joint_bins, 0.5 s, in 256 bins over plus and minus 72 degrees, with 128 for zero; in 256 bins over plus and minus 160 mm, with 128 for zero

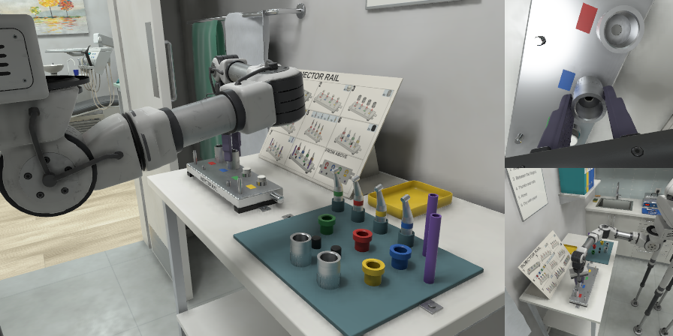R joints 11 97 -88 85 -83 93 -40, 728 305 66, 0 0 -100, 91 42 0, 34. Torso joints 610. Base. Camera 155 -544 370, 57 76 -32, 79 -61 -5

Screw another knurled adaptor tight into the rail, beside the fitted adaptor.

128 132 124 128 132 124 232 60 128 128 128 128
